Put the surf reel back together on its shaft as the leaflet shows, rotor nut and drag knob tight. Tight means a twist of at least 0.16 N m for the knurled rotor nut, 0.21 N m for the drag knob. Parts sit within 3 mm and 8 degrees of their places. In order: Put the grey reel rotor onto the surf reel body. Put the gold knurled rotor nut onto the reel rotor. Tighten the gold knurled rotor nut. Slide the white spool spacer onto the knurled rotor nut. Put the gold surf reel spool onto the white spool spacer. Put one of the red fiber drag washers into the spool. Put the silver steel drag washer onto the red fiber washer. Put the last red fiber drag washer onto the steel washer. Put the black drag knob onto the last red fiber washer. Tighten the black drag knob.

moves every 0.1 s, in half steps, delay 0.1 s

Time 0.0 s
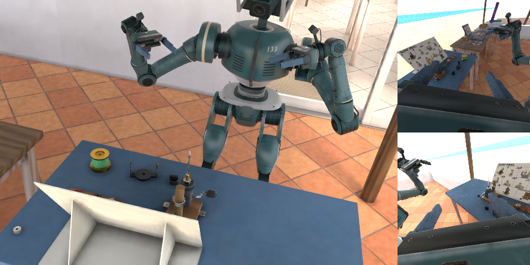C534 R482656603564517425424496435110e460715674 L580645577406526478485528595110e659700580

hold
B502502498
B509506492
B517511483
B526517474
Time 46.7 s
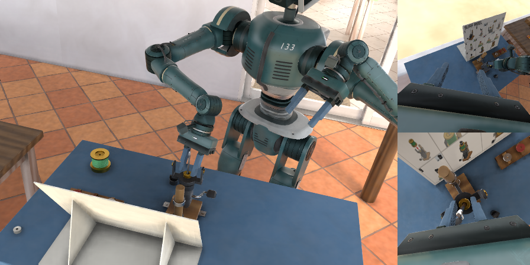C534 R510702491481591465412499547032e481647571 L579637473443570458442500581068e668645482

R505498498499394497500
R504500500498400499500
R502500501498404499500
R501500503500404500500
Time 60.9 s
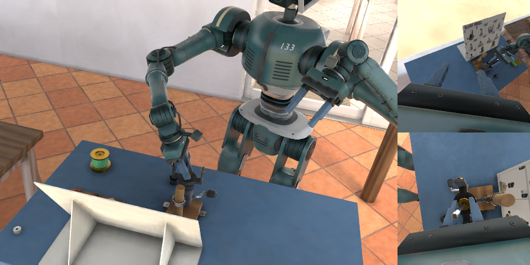C534 R512705492540591492478501402025e482651571 L579637473443570458441500581068e668645482

R498500495500596500500
R498500495500598500500
R497500497500594500500
R497500497503594499500e497504507
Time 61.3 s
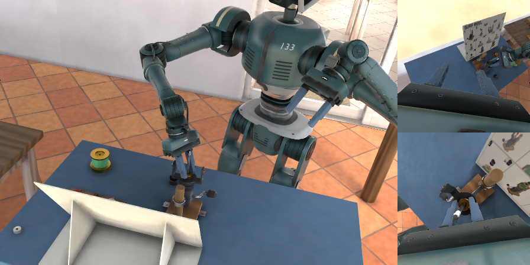C534 R512705491525592469423499436025e475650580 L579637473443570458442500581068e668645482

R496500499503596499500
R496502499500598500500
R496502499500602500500
R496502500501608498500
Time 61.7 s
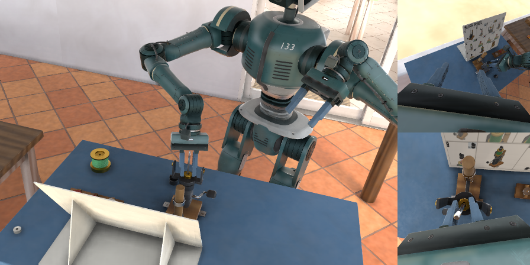C534 R511705491498591459400499502025e476650579 L579637473443570458441500581068e668645482

R496502500501612498500
R496502500502616501500
R495502502502616501500
R497502503500616500500
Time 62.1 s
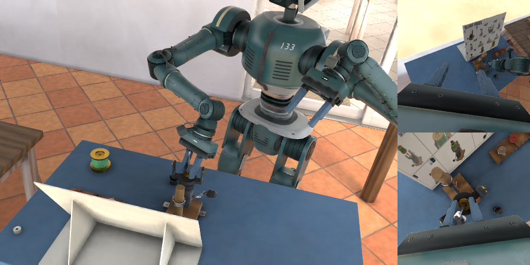C534 R510705491469591473433499575025e485652568 L579637473443570458441501581068e668645482

R499502504500618500500
R499502504500618500500
R501502503500616500500e568490454
R501502503501612503500
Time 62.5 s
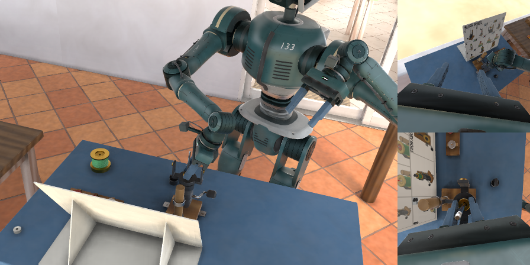C534 R510705492460591506514500599025e500655557 L579637473443570458441501581068e668645482

R501502503501594503500
R502502501499572502500
R500502500500540500500
R500502500
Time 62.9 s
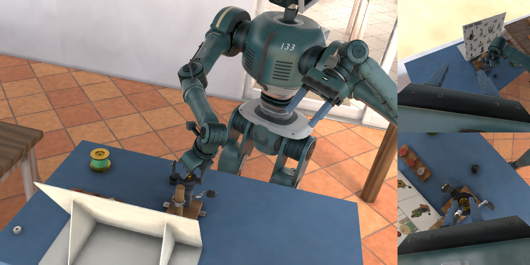C534 R510705493472591531574500567024e512652550 L579637473443570458441500581068e668645482

hold
R500502500500500500500
hold
R500502500500500500510
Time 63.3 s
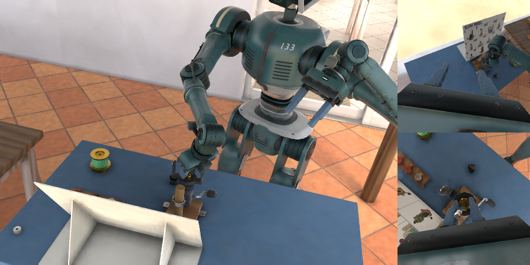C534 R510705493474591532578500563024e512652550 L579637473443570458441500581068e668645482

R500502500500500500509
R500502500
hold
R500500500500496500500
R500494500500474500500
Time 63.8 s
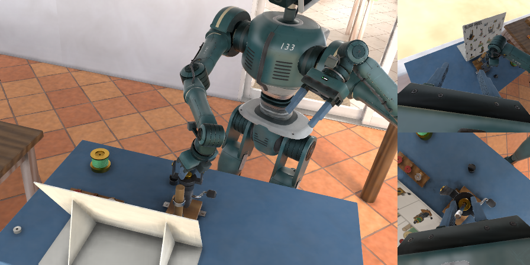C534 R510705493474591532578500562033e512652550 L579637473443570458441500581068e668645482

R499488497500446500500
R497486497498416499500e444492523
R497490497499396497500e430480531
R497496497501388498500e430482537
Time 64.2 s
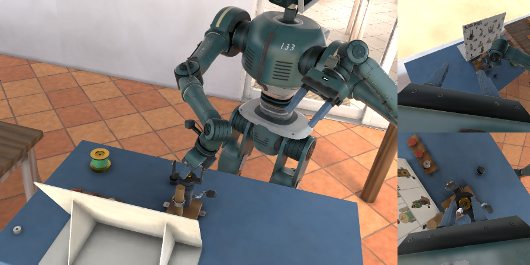C534 R510703492464591520550501587033e505651553 L579637473443570458442500581068e668645482

R500498496501386498500
R502498494501384498500
R501500496501384498500
R501500496498384499500e438500559
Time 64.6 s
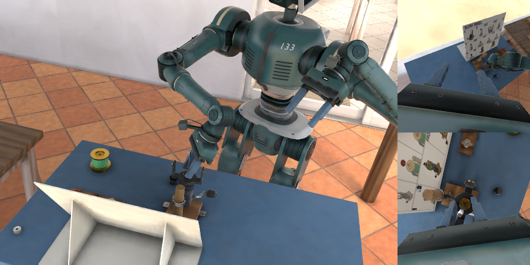C534 R510703491462591487467500594033e490648562 L579637473443570458442500581068e668645482

R503500497498386499500
R505500498501388498500
R505498498501390498500
R505498498499394497500
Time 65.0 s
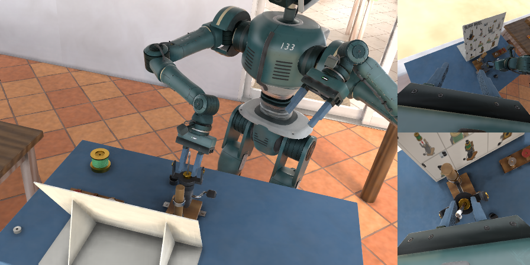C534 R510703491484592463407499537033e478647574 L578637473443570458442500581068e668645482

R503500499498400499500
R502500501498404499500
R504500501498406499500
R503500503498408499500
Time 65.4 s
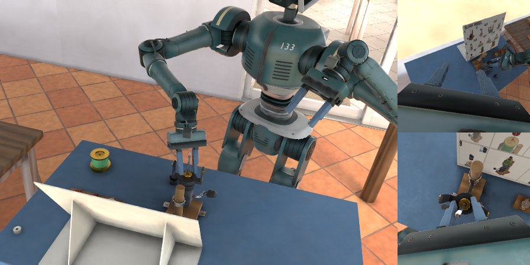C534 R511703491515592463407500463033e474647580 L579637473443570458441500581068e668645482

R503504503500404500500
R503506503500400500500
R503510503498408499500
R503512503498424499500
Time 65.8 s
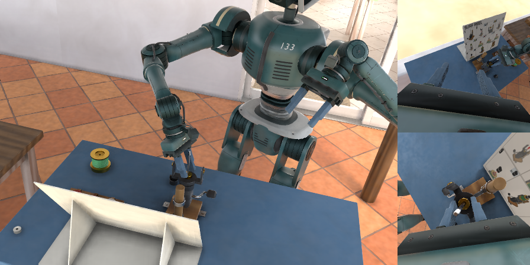C534 R512703491536592482453500412033e478650575 L578637473443570458441500581068e668645482

R501510503500452500500
R499504502500480500500
hold
hold
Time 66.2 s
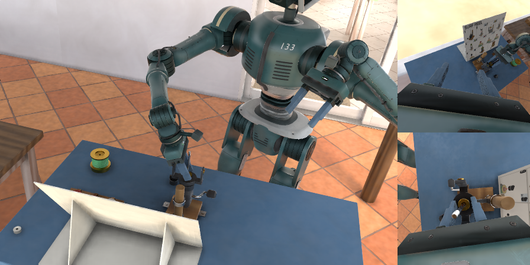C534 R512705492541591496489500401033e483650569 L579637473443570458441500581068e668645482

R500500500500500500467
hold
hold
hold
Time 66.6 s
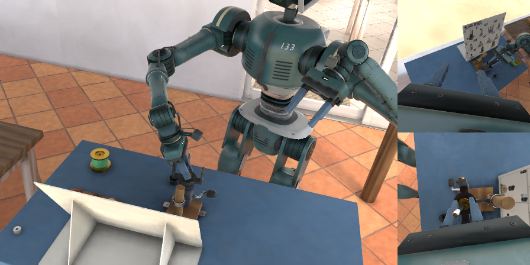C534 R512705492541591496490500401025e483650569 L579637473443570458441500581068e668645482

R501500498500502500500
R501500498500520500500
R501500498499544502500
R500502496501568503500
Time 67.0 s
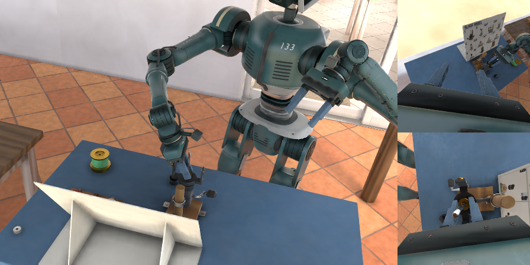C534 R512705492540591494484500401024e482650570 L579637473443570458441500581068e668645482

R498502495502588501500
R498502495500596500500
R498502495500596500500
R497502497502594501500e491496512
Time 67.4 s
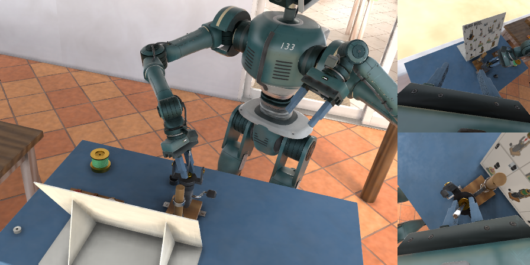C534 R512705491529592472431500428024e476650579 L579637473443570458442500581068e668645482

R497502497502596501500
R495502496500596500500
R495502496500598500500
R494502498502604501500
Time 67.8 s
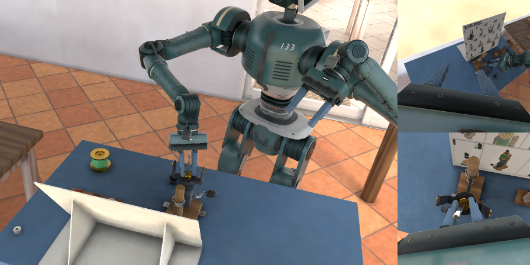C534 R511705491504591460400499490024e475649580 L579637473443570458441500581068e668645482

R494502498502598501500
R496502499500582500500
R496502499500564500500
R496502499500548500500
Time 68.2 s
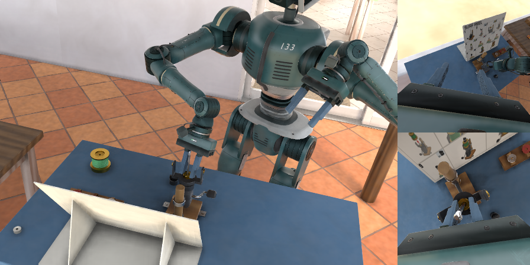C534 R510705491477591466417500556024e481650572 L579637473443570458441500581068e668645482

R498502499500538500500
R498502499500538500500
R498502499500538500500
R498502499502536501500
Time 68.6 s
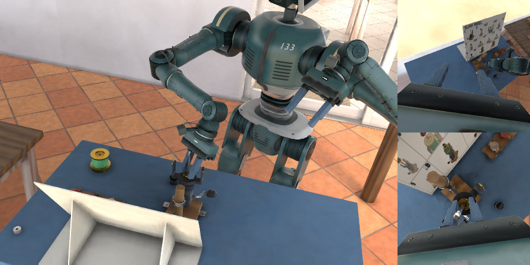C534 R510705491468591475439500579024e485651567 L578637473443570458441500581068e668645482

R498502499502536501500
R498502499500538500500
R498502499500534500500
R498502499500524500500
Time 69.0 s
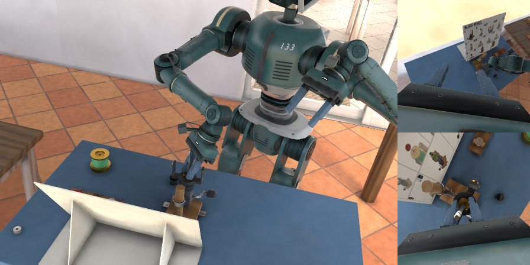C534 R510705492462591484461500592024e490652563 L579637473443570458441500581068e668645482

R500500500500496500500
hold
hold
hold
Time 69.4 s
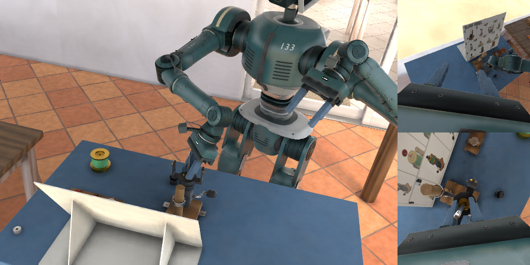C534 R510705492462591486465500594024e490652563 L578637473443570458441500581068e668645482

hold
R498502499502514501500
R498502499503526499500
R499502502501522498500
R500502500
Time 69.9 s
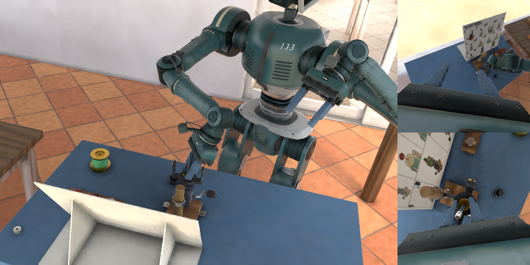C534 R510705492461591490474499596025e492652561 L579637473443570458441500581068e668645482

hold
R500502500
R500502500500504500500
R500502500500518500500
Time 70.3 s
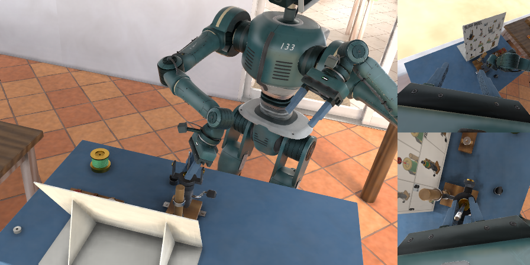C534 R510705492461592491477500597025e493652561 L579637473443570458441500581068e668645482

R499502502500530500500
R500502500500522500500
R500502500500510500500
hold
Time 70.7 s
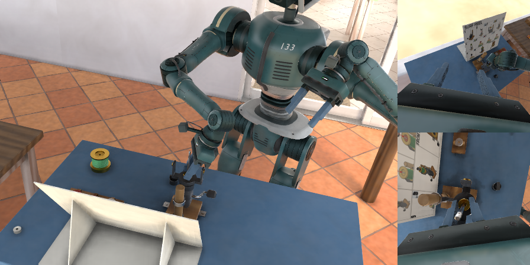C534 R510705492460591497491499600026e495653559 L579637473443570458441500581068e668645482

hold
R500502500500516500500
R499502502500530500500
R502502501500522500500
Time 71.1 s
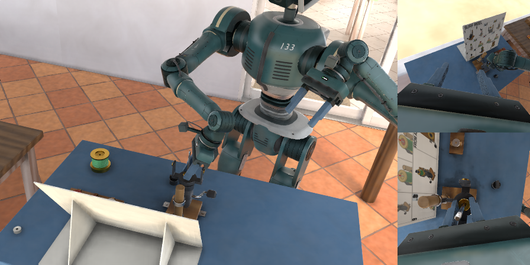C534 R510705492460591500499500600026e496653559 L579637473443570458441500581068e668645482

R500502500500508500500
R500502500
hold
R500502500500504500500
R500502500500516500500
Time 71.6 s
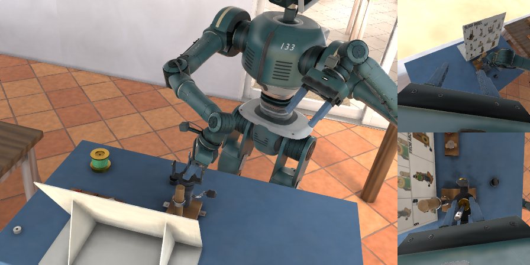C534 R510705492460591502505500600026e498653558 L579637473443570458441500581068e668645482

R500502500500528500500
R502502501500522500500
hold
hold
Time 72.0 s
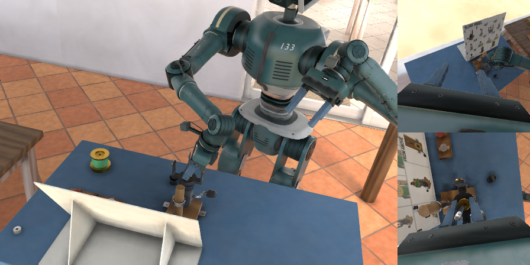C534 R510705492460591508519500598026e500654556 L579637473443570458441500581068e668645482

R500502500500508500500
R500502500500516500500
R500502500502526501500
R499502502502534501500
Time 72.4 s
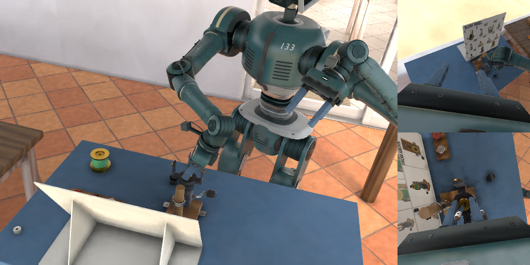C534 R510705492461591510525500597025e501654555 L579637473443570458441500581068e668645482

R499502502500536500500
R499502502500536500500
R502500501500536500500
R500500500500498500500
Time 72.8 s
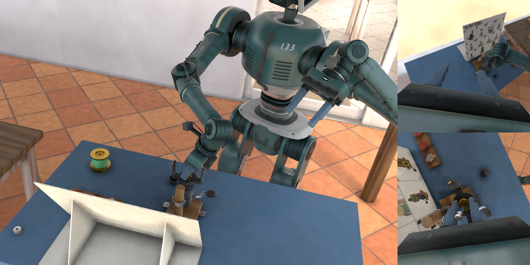C534 R510705493465591520549499587025e506654553 L579637473443570458441500581068e668645482

R498500499
hold
hold
hold
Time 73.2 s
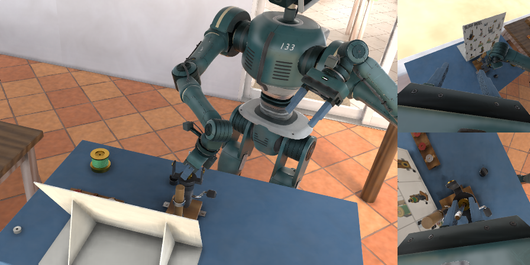C534 R510705493464591520548499588024e506653553 L579637473443570458441500581068e668645482

R499500502500516500500
R499500502500528500500
R501500503500522500500
hold
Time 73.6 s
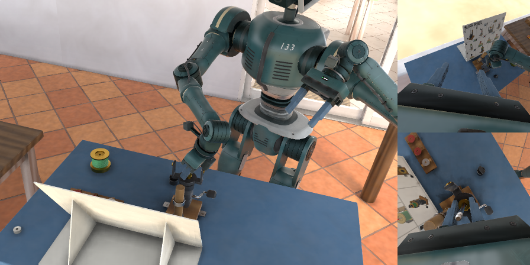C534 R510705493467591524557499582025e507653552 L579637473443570458441500581068e668645482

hold
R502500501500518500500
R502500501500530500500
R500500500500524500500
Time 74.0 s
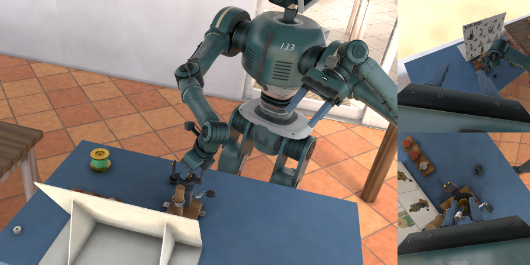C534 R510705493469591526565500576026e508653552 L578637473443570458441500581068e668645482

hold
hold
R499500502499502502510
R499500502499502502507
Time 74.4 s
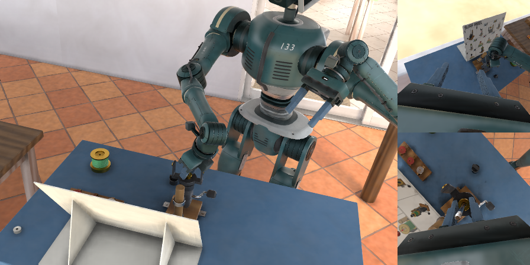C534 R510705493471592528570500572026e510653551 L579637473443570458441500581068e668645482

R500500500500500500500
hold
hold
hold
R500464500500500500511
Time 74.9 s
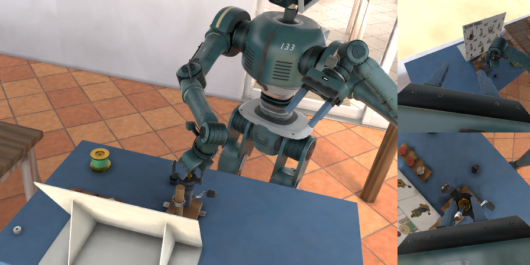C534 R510705493471591528570500572033e510653551 L579637473443570458441500581068e668645482

R498430499e488456493
R498416499e486438492
R500416500e490434494
R500418500e494430493
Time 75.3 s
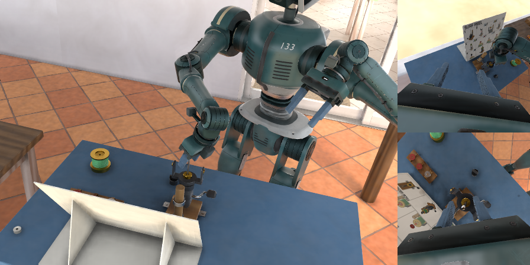C534 R510691493471591528570500572044e507645550 L579637473443570458441500581068e668645482

R500424500e499434497 Le498500499
R500452500e500460500
hold
hold
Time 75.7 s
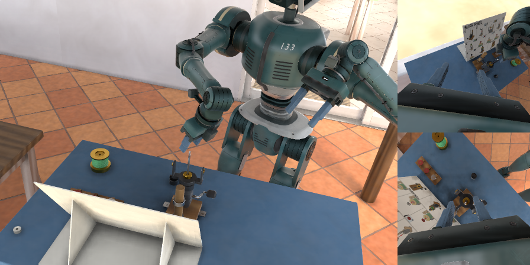C534 R510678493471592528570500572044e506633550 L579637473443570458441500581068e668645482

hold
hold
B500498502
B499496505
B499493509
